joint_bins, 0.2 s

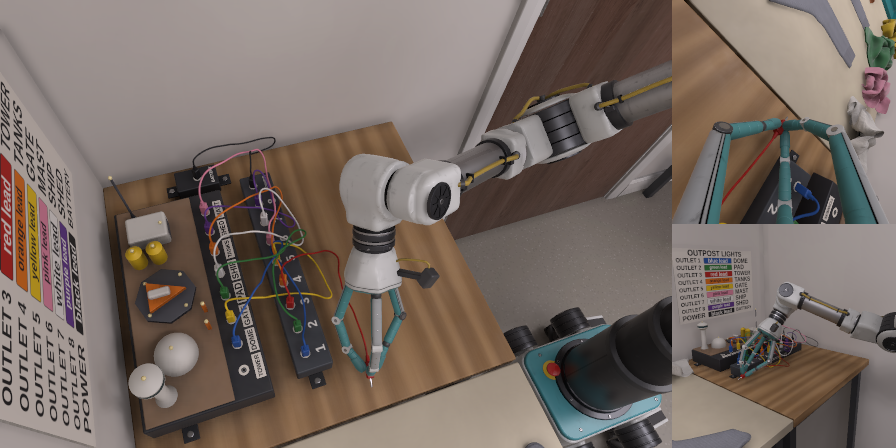R joints 26 24 -20 96 62 -85 12, 610 -113 49, 17 61 -78, 94 15 32, 5, tips 0 -11 199, 4 2 198, -9 7 199. Torso joints 423. Base. Camera 756 39 802, -20 -47 -86, -95 32 5

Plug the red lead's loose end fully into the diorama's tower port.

128 128 128 128 128 128 128 0 128 127 129 127 127 127 126 129 129 128 128 128 128
